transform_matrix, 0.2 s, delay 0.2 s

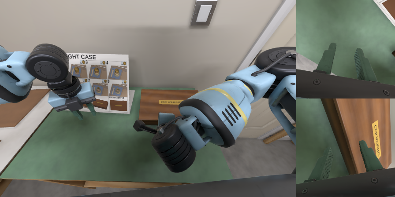R 405 -81 97, 67 -8 -73, 72 -13 68, 50. L 439 205 150, 0 0 -100, 35 -94 -1, 35. Base. Camera 189 -7 483, 68 -6 -73, -8 -100 0
right matrix: 0.148 0.723 0.675 0.405 0.989 -0.128 -0.079 -0.081 0.029 0.679 -0.734 0.097; gripper: 0.050
left matrix: 0.935 0.353 -0.005 0.439 0.353 -0.935 0.005 0.205 -0.003 -0.006 -1.000 0.150; gripper: 0.035
base: 0.000 0.000 0.000

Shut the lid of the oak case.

right matrix: 0.238 0.845 0.479 0.382 0.969 -0.240 -0.057 -0.089 0.066 0.478 -0.876 0.131
left matrix: 0.936 0.353 -0.004 0.439 0.353 -0.936 0.005 0.205 -0.002 -0.006 -1.000 0.149
